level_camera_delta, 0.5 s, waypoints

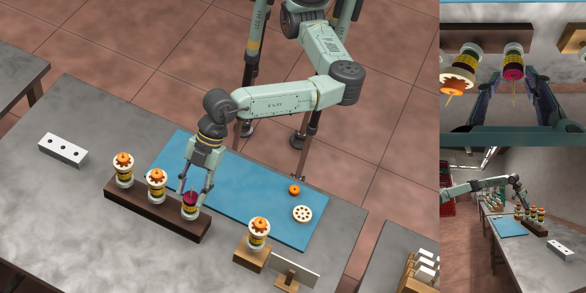R 29 1293 829, -23 86 -45, 89 0 -46, 48. Base. Camera 1457, 6 80 60, 100 -8 0

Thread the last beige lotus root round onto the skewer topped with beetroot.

R521501523500499500503 B500500500
